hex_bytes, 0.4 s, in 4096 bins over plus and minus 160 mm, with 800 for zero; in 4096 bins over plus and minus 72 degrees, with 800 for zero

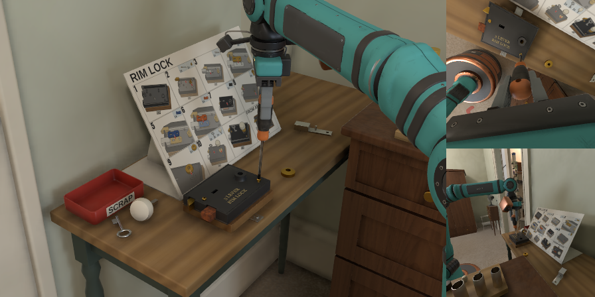R 88 500 1032, 0 100 0, -2 0 100, 31. Base. Camera 725, 0 50 87, 100 -1 0

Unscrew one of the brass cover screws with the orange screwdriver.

80582D7FF8047FE2CBCB2800800800
